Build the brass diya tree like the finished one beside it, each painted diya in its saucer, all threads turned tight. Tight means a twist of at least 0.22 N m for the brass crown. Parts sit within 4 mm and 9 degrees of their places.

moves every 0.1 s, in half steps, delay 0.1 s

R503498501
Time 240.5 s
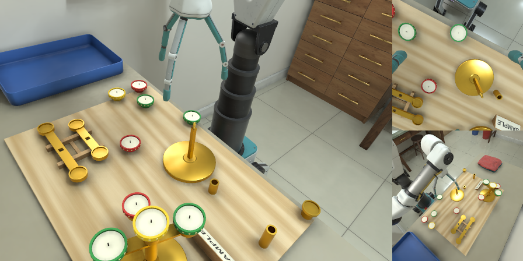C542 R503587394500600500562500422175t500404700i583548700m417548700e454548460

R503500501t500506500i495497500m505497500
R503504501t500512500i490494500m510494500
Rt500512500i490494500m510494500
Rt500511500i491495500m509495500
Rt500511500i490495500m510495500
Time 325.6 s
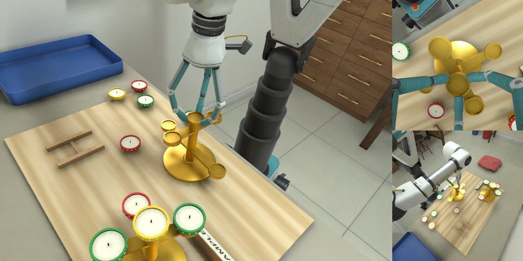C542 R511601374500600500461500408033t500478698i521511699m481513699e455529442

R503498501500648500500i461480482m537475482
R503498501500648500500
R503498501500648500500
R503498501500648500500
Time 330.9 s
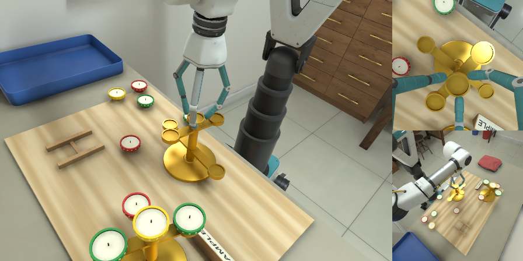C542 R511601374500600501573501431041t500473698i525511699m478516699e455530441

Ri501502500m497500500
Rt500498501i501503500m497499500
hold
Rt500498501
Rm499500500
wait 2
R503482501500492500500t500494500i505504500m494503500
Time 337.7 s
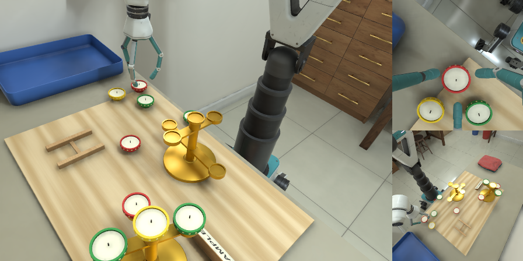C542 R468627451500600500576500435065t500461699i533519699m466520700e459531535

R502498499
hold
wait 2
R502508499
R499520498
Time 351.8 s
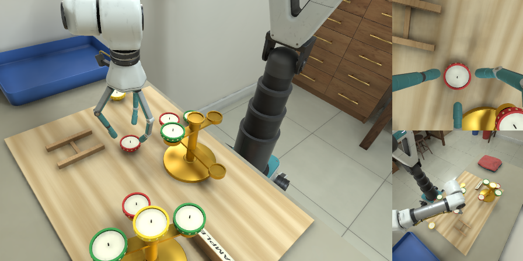C542 R471626383500600500591500541064t500462699i533519699m467519699e447539467

hold
hold
hold
R503510501
R503522501
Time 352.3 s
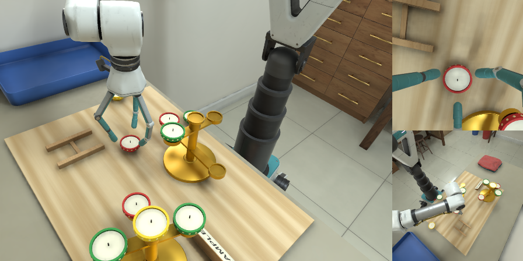C542 R471628383500600500591500541064t500462699i533519699m467519699e447541467

R503532501
R503532501t500502500i498499500m502499500
R503526501t500507500i493496500m504498500
R503516501t500504500i496498500
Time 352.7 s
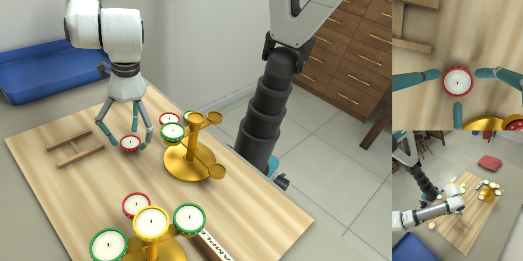C542 R471632383500600500591500541063t500462699i533519699m467519699e447542467

R502508499t500504500i496498500m504498500
Rt500504500i496498500m504497500
Rm504497500
Rt500500501i499499500m501499500
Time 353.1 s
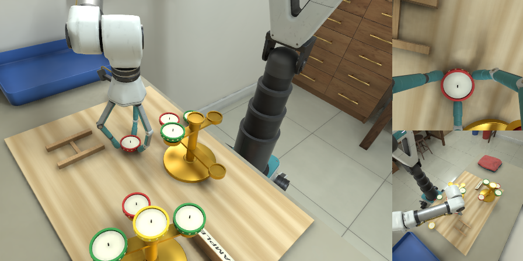C542 R471634383500600500591500541051t500469699i528516699m472516699e448543467

Rt500504499i493496498m507496498
Rt500508498i488493497m512493497
Rt500511497i486492496m514492496
Rm513493497
R503494501t500509498
R503478501e498486501
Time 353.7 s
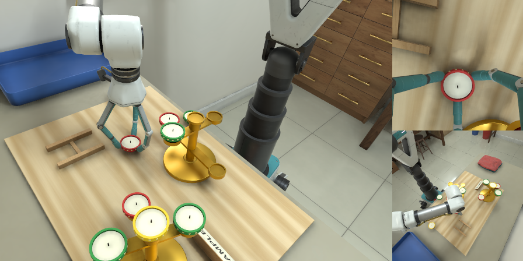C542 R471634383500600500591500541049t500470699i527516699m473516699e448544467

R504454500
R508420498
R515394494
R525374491
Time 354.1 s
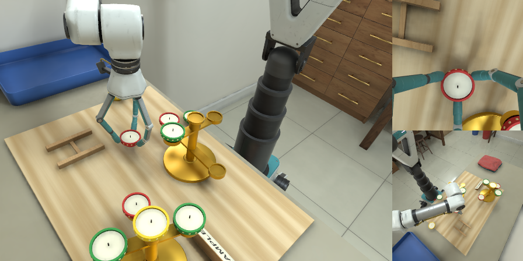C542 R471627382500600500591500541049t500470699i527516699m473516699e447541467

R535366485
R549366477
R564372472
R578384464e515448439
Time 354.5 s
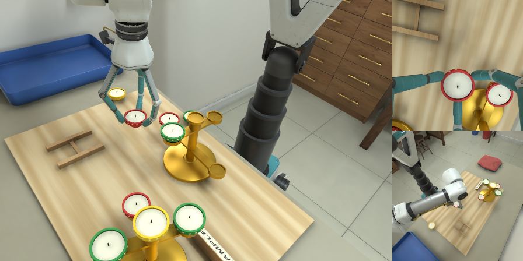C542 R477607380500600499591501541049t500470699i527516699m473516699e447533465

R591396459
R605414451
R617432447
R624458443
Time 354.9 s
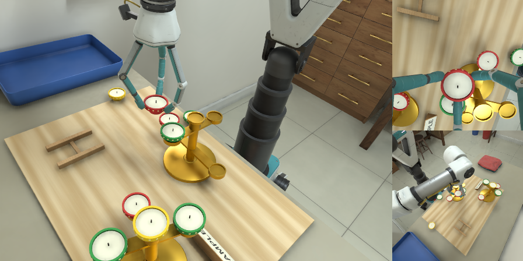C542 R490592373500600500591501541049t500470699i527516699m473516699e450525454

R627482441
R626512442
R622536444
R610566451
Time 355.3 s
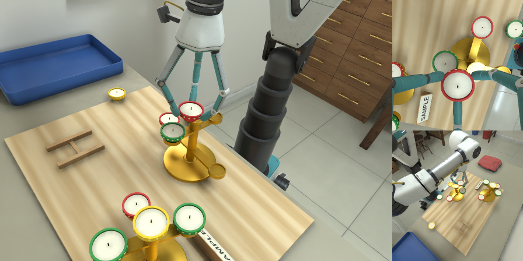C542 R509589364499600500591500541049t500470699i527516699m473516699e457523437

R595588457
R573608467
R554612477
R534602488
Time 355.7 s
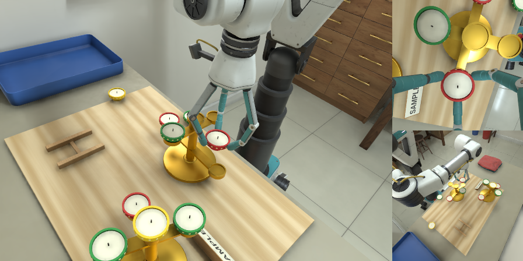C542 R523603357499600500591500541049t500470699i527516699m473516699e465529425

R519582494
R510552497
Rm514494497
hold
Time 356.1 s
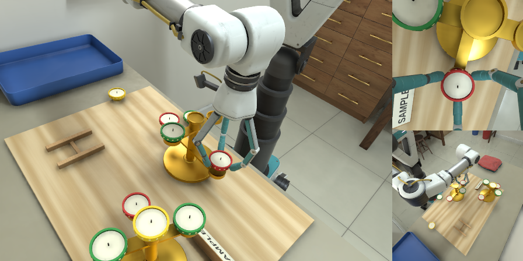C542 R526616356500600500591500541049t500470699i527516699m473516699e468537422

R503500501
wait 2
R501502502
R501508502
R501514502502500499500
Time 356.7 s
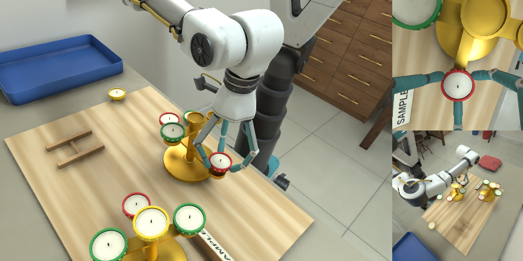C542 R526617356500600500591500541049t500470699i527516699m473516699e468537423

R501516502t500506499i490494498m510495498
R502512499t500502499i497498499m503498499
R503508501t500499500i501500500m499500500
Rt500499500i501501500m499501500
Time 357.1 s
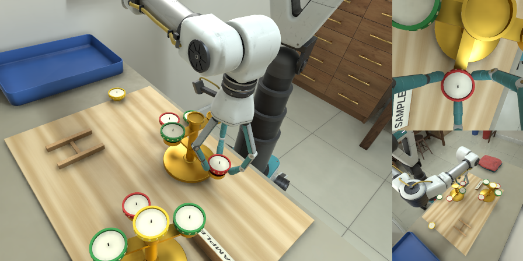C542 R526619356500600500591500541049t500470699i527516699m473516699e468539423

Rt500498500i501501500m499501500
Rt500498500i502501500m498501500
Rt500495500i504503500m495503500
Rt500495500i504503500
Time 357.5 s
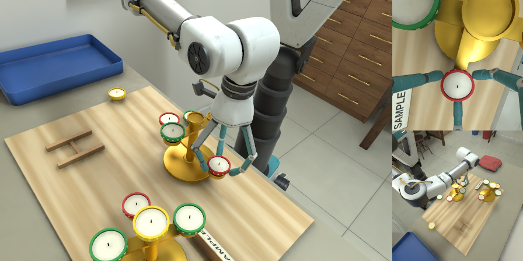C542 R526620356500600500591499541054t500467699i529517699m471517699e468539423

Ri503502500
R502494499t500498500i502501500
R502476499t500499501
R503452501500502500500
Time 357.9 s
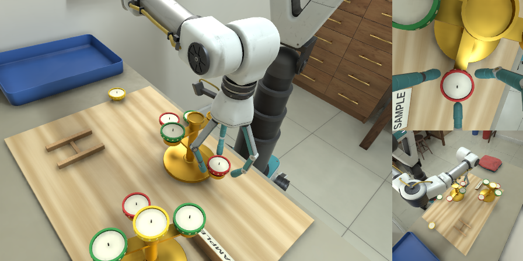C542 R526619356500600501591499541064t500462699i533519699m467520699e468539423

R500418509500506500500e489452506
R497392520500508500500e483442514
R494378542500510500500e472434529
R487380567500510500500
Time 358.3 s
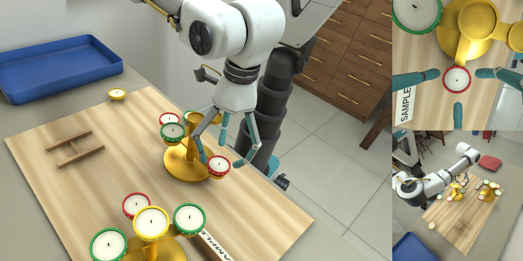C542 R526610357500600500592499539064t500461700i533520699m467520699e467534423

R480398593500512500500
R474422615500512500500
R472452632501510502500
R469480638501510502500
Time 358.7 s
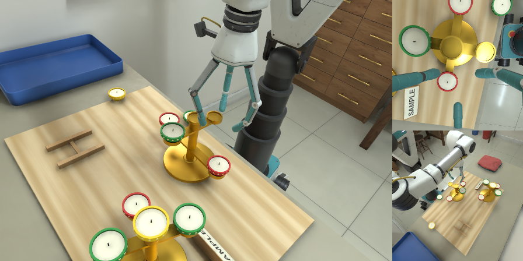C542 R523593369501600500594500533064t500461700i533520699m467520699e460525432

R471508642503510501500
R471532637503510501500
R471556630502510499500
R475576621502510499500
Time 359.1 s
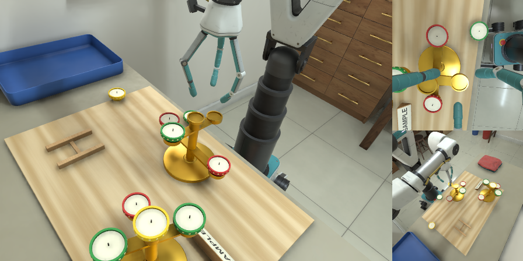C542 R518593390500600499596500528064t500461700i533520699m467520699e452525449

R479596607502512499500
R482610592503512501500
R487620571501512502500e490554576
R492622552501510502500e495552557
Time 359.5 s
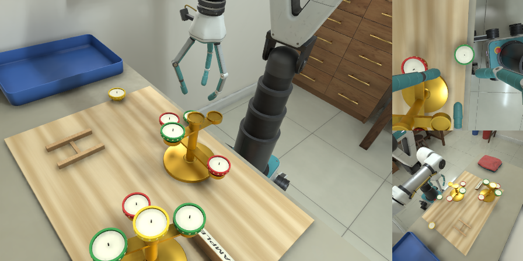C542 R514606408500600500597500522064t500461700i533520699m467520699e447533466

R496608534501508502500
R499586519500506500500
R500554509
hold
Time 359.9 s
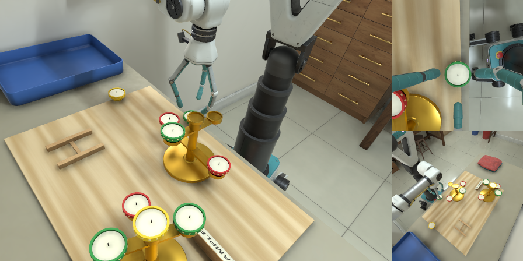C542 R512624415500600500598500518064t500461700i533520699m467520699e446540472

hold
hold
hold
hold
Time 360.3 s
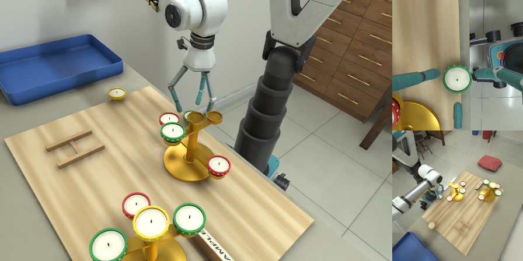C542 R512627415500600500599500517064t500461700i533520699m467520699e447542473

R502512499
R504524498
R504534498
R504534500t500503500i498499500m502498500
R503526501t500505500i493496500m507496500
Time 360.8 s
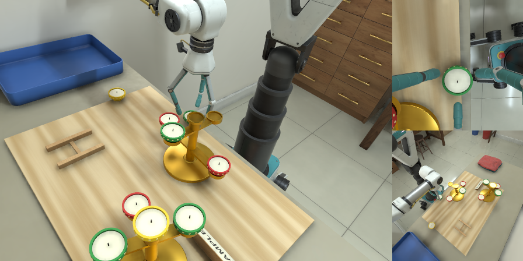C542 R512631415500600500599500517064t500461700i533520699m467520699e447545473

R503518501t500505500i492495500m504497500
Rt500505500i496497500m504498500
Rt500505500i497498500m503498500
Rt500504499i496497499m505497499
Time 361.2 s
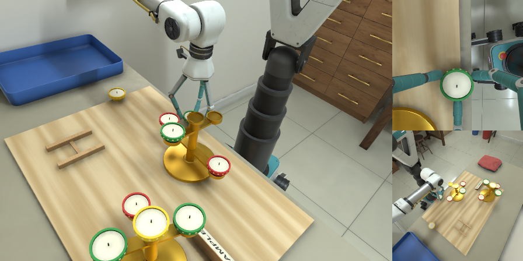C542 R512634415500600500599500517052t500467700i527516699m472517699e447546473

Rt500507498i490494498m510494498
Rt500511497i486492496m514492496
hold
Rt500510498
hold
R503496501
R503480501500504500500
R502458499501506502500
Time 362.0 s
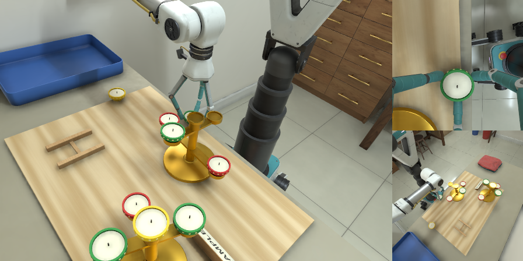C542 R512634415500600500599500517049t500469699i526515699m474516699e447546473

R504428495501510502500e492462498
R506402490501512502500
R512384480500514500500
R515376469500516500500
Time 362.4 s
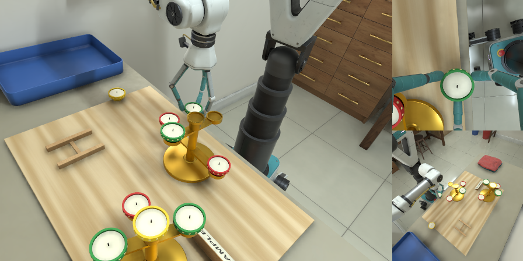C542 R512621413500600500599500511049t500469699i526515699m474516699e446540471

R521378452500516500500
R528386434500516500500
R536400416500516500500
R541418404500516500500e527458403
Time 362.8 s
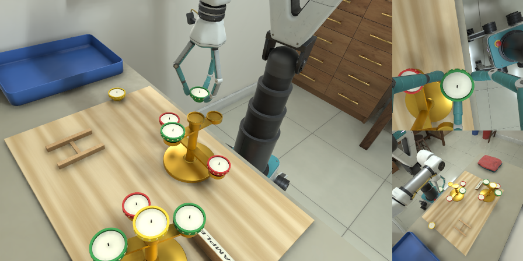C542 R516604405500600500600500502049t500469699i526515699m474516699e448532460

R545446395500516500500
R545474395500516500500
R537502414500514500500
R525518438500510500500
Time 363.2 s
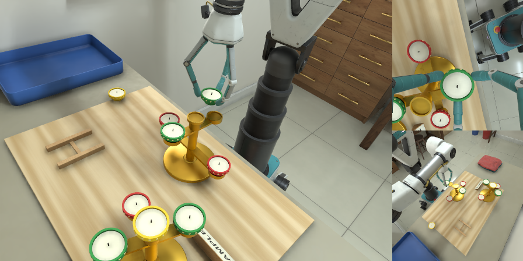C542 R521597390500600500600500494049t500469699i526515699m474516699e452529447

R516520466
R507512484498504501500
R504504495
Rt500509498i487491496m513494497
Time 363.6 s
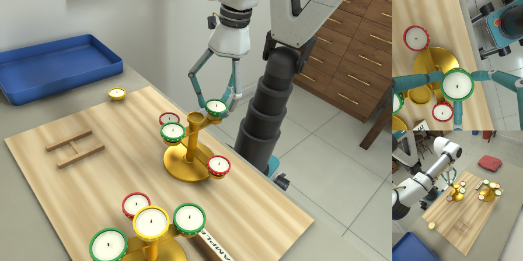C542 R523600384500600500600500491049t500469699i526515699m474516699e456530440

hold
hold
R503502501499500498500
R504508503
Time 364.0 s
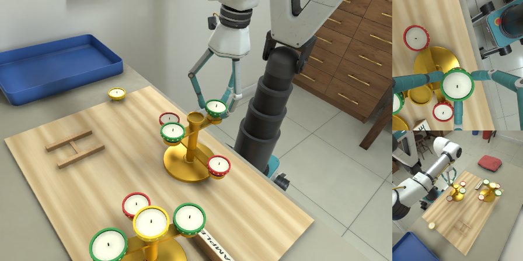C542 R523600384499600500600501490049t500469699i526515699m474516699e456530440

R504512503
R503514501t500507499i490494498m510495498
R503512501502500499500t500502499i496498499m503498499
R503508501t500499500i501500500m499500500
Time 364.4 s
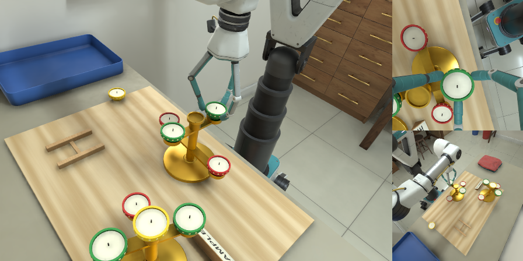C542 R524602384500600500600500490049t500469699i526515699m474516699e455531441

R503504501t500499500i501501500m499501500
Rt500498500i501501500m499501500
Rt500498500i502501500m498501500
Rt500495500i505503500m495503500
Rm495502500
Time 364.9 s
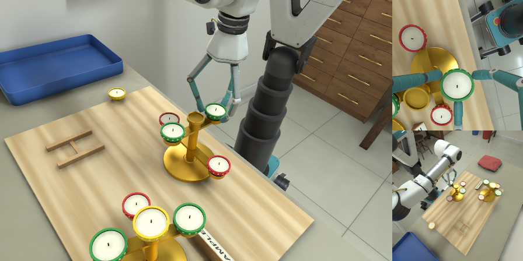C542 R524603385501600500600499490055t500466699i529517699m472518699e455532441

Ri504502500
R503496501
R503476501m499500500
R497456504498498501500
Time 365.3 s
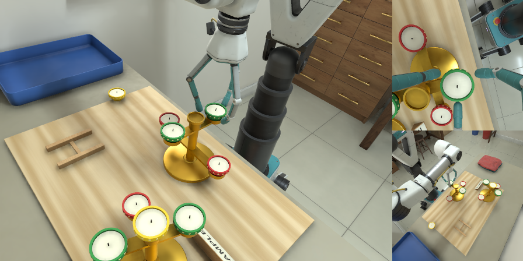C542 R524603385501600501600499490063t500462699i533519699m468519699e455532441

R477444520
R449446540t500499501
R419468560500496500500
R397490577
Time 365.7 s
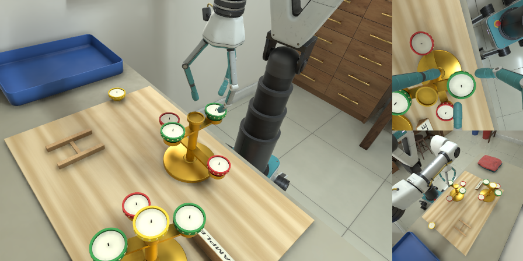C542 R519596388501600500600499491064t500461700i533519699m467519699e453529445

R385510586e454502658
R382524588501496502500
R383534590
R384540589501496502500
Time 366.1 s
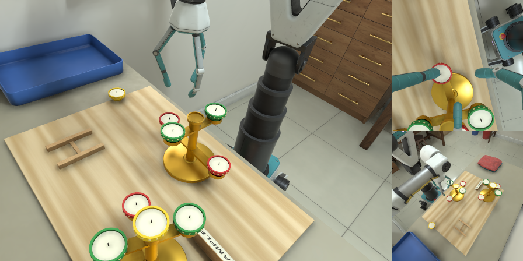C542 R501597401501600500600499493064t500461700i533519699m467519699e446529467

R383544587501496502500
R385548586501496502500
R387552585501496502500
R387556585
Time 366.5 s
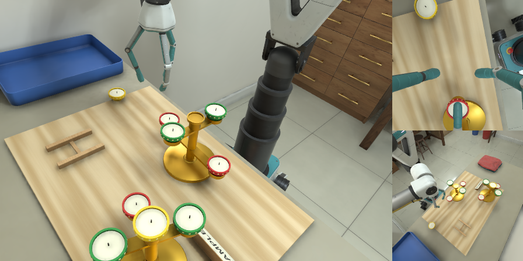C542 R480605416501600500600499496064t500461700i533519699m467519699e445531497

R389562584501496502500
R390566583
R395572578501496502500
R404576574
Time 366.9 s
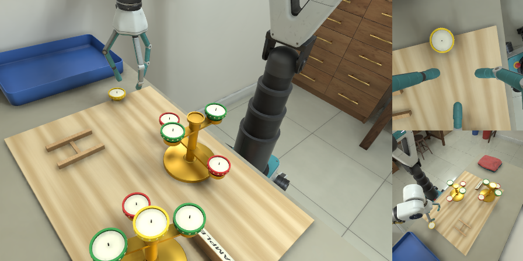C542 R465614427501600500600499497064t500461700i533519699m467519699e448532512

R424572558499496503500
R447562541
R471540523
R488522511
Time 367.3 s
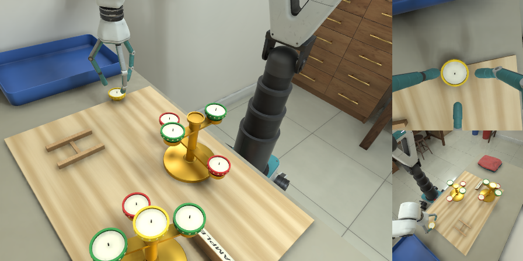C542 R453626436500600500600500499064t500461700i533519699m467519699e452533522

hold
hold
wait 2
R504508498
R504520498
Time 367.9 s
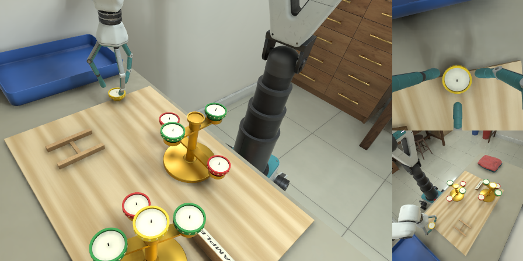C542 R452628437500600500600500499064t500461700i533519699m467519699e453534523

R504530498
R502532499t500504500i498499501m502499501e497502490
R502526499t500506500i496498501m504498501
R502516499i496498500
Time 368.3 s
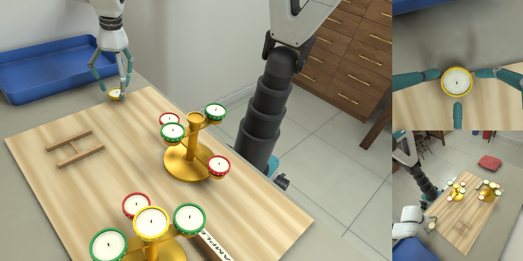C542 R452632437500600500600500499064t500462700i533519699m467519699e452535522

R502508499t500506500i495497500m504497500
Rt500505500i495497500m505497500
R503500501t500505499i494496499m506496499
Rt500509497i489493497m511494497
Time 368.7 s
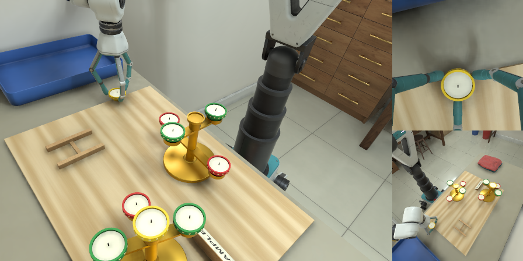C542 R452634436500600500600500499051t500469700i528516700m472516700e452534521

Rt500512497i485491496m515492496
Rt500511497m514492496
Ri485492496
hold
R504494500
R507478496
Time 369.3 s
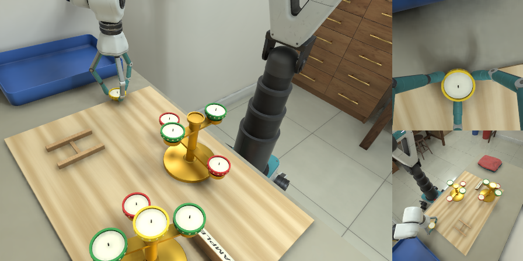C542 R452634436500600500600500499048t500471699i527516700m473516699e452534521

R514458488
R533436468500498500500
R552424446
R571416426500496500500
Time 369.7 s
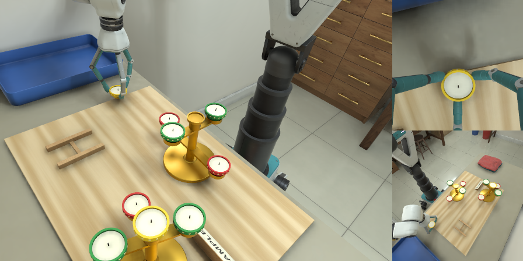C542 R453630435500600500600500499048t500471699i527516700m473516699e452534521

R583418415
R588420411500496500500
R591424409500496500500e476490394
R593426408500496500500
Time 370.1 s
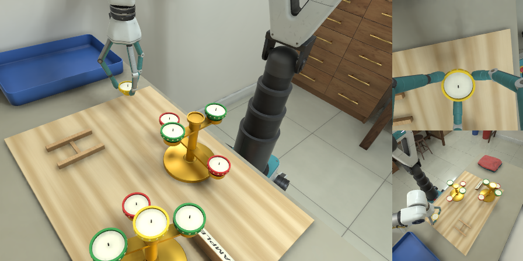C542 R464617423500600500600500501048t500471699i527516700m473516699e448534509

R595428407500496500500
R597432406502496499500
R596434404500496500500
R597438403500496500500
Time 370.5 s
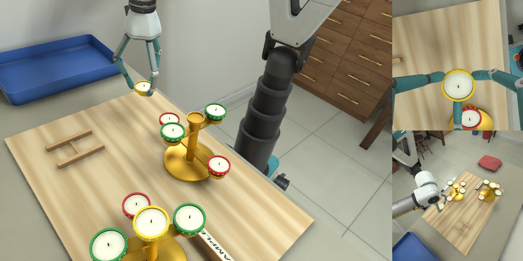C542 R478607408500600500600500503048t500471699i527516700m473516699e445532490

R597440403e514478364
R599444402500496500500e522474365
R598446400
R599456402500496500500
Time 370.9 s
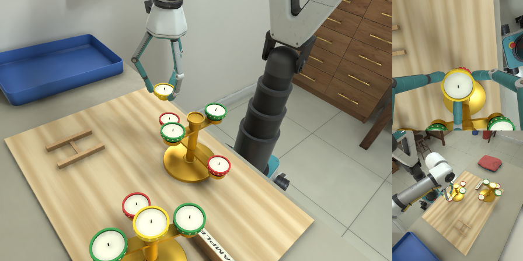C542 R493597393500600500600500505048t500471699i527516700m473516699e446529467

R595466407
R578486423497496499500
R559502442t500509498i485491496m515493496
R535510467
